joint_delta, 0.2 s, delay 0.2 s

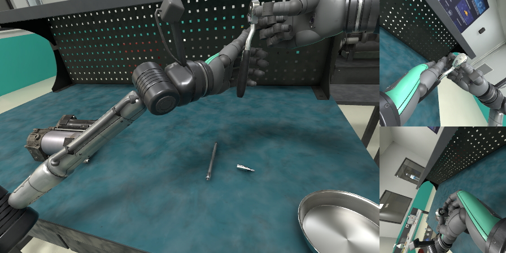R joints 86 12 -25 79 90 -65 71, 630 57 1132, -35 94 4, 91 34 -25, 8, tips 16 29 108, 18 60 109, 6 45 63, -10 43 56, -22 42 51. L joints 77 43 -44 114 47 -38 113, 630 9 1053, 22 -97 -9, -97 -23 2, 0, tips 64 -96 80, 23 -81 105, 5 -84 111, -14 -78 106, -31 -69 91. Torso joints 108. Head 19 13. Camera 235 30 1156, 80 32 -51, 31 -95 -10

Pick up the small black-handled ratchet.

R500500500500500500500492t500512491i505480486m500500501r500500500l501499501 L482503512542471478531500t500500500i500500500m500500500r500499500l500500500 E500500
